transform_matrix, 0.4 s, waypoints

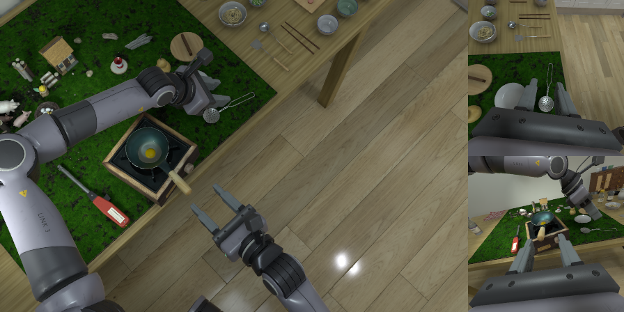R 335 285 139, 11 96 -27, 99 -12 -1, 48. L 545 441 80, 59 -21 -78, -35 -94 -1, 36. Camera 208 116 1058, 24 20 -95, 64 -77 0
right matrix: 0.044 0.993 0.109 0.335 0.263 -0.117 0.958 0.285 0.964 -0.014 -0.266 0.139; gripper: 0.048
left matrix: 0.724 -0.354 0.592 0.545 -0.282 -0.935 -0.214 0.441 0.629 -0.012 -0.777 0.080; gripper: 0.036

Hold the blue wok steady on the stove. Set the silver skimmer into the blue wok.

right matrix: 0.047 0.991 0.122 0.331 0.261 -0.130 0.956 0.294 0.964 -0.013 -0.265 0.134; gripper: 0.045
left matrix: 0.724 -0.354 0.592 0.553 -0.282 -0.935 -0.214 0.436 0.629 -0.012 -0.777 0.072
